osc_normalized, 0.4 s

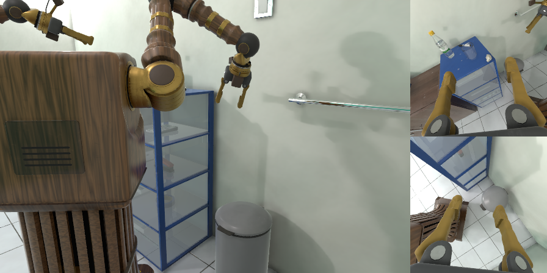R 271 -444 881, 48 17 -86, -6 -97 -22, 65. L 369 71 1091, 48 -80 -36, -87 -48 -9, 100. Camera -634 -311 994, 96 -5 -26, -5 -100 0

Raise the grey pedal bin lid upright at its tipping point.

[0.026, -0.012, -0.583, 0.018, 0.094, -0.170, 0.17, 0.000, 0.000, 0.000, 0.000, 0.000, 0.000, -1.00]
